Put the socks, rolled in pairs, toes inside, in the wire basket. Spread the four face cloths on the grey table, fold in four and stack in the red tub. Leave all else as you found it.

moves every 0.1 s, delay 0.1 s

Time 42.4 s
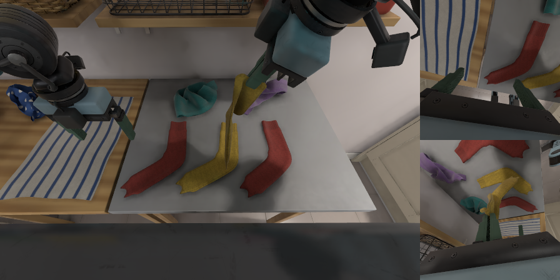C556 R521544313473590534470525408003e609519288 L440581309500600500600500500110e374520269 E500556

R480507488492504505500
R478507484492504505500
R477507481492504504500
R478508480492505504500
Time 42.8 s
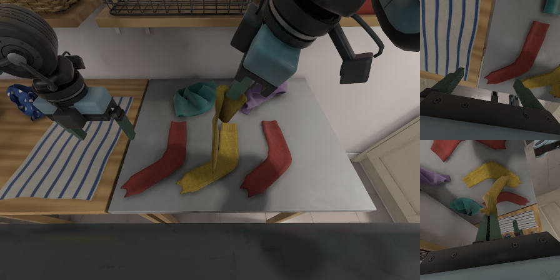C556 R512547308468591525463512408003e603521292 L440581309500600500600500500110e374520269 E500556

R480508481492505505500
R482508482492504505500e489503505
R485508485492504505500e492504504
R490510489493504504500e496506503
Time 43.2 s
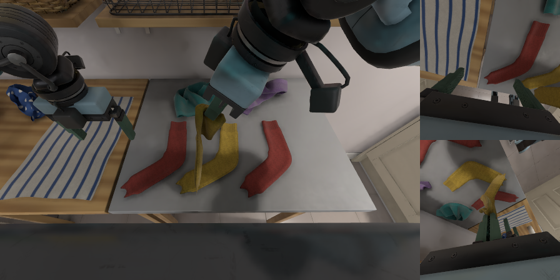C556 R503551300463591517456499410003e597522295 L440581309500600500600500500110e374520269 E500556

R495511493495503502500
R499514500497500498500
R501517506500498495500
R502520511501497494500
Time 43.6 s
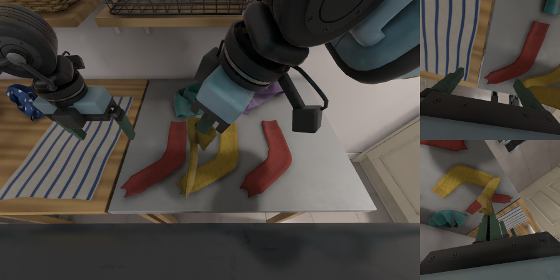C556 R500556297462592511453491412003e595525296 L440580309500600500600500500110e374520269 E500556

R502522514501498494500
R502522517502498493500
R503522517502497493500
R504522517501496494500
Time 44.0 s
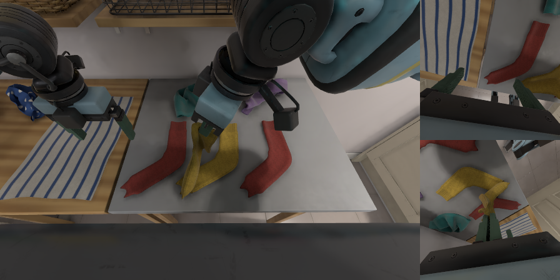C556 R501565303471595511455497411003e592528298 L440580309500600500600500500110e374520269 E500556

R504521516501495494500
R506519516501494494500
R508519516500494494500
R510519517500493494500
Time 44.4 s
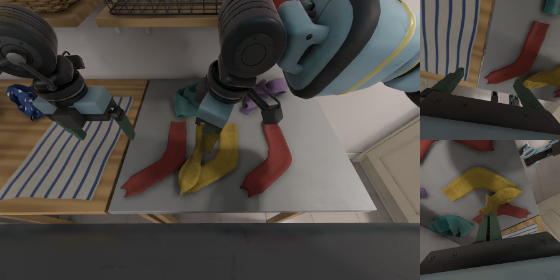C556 R503575310479597510462502407003e591532299 L440580309500600500600500500110e374520269 E500556

R511519518501492494500
R511519518501493494500e500502500
R511519517500493494500e497504501
R510517516500493494500e498505501
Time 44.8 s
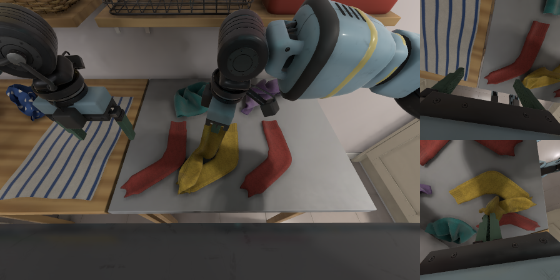C556 R508584318487599509473505404003e590535299 L440581309500600500600500500110e374520269 E500556

R510518515500494495500
R509517515499495496500
R509519514498495496500
R508520514497495496500
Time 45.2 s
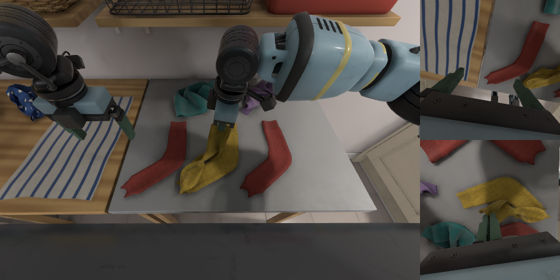C556 R512591325493600507483505402003e589537300 L440580309500600500600500500110e374520269 E500556

R508521514497495497500
R507520513498496497500
R507517512498497497500
R505513509498497498500
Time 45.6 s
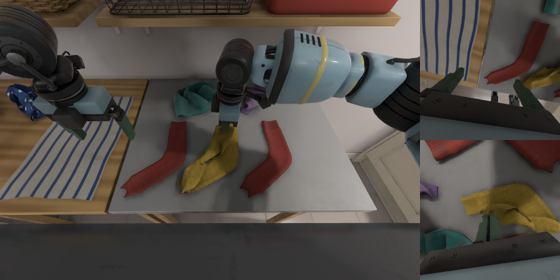C556 R516600331498600502490502401003e587542300 L440580309500600500600500500110e374520269 E500556

R503508505
R501504503
hold
hold
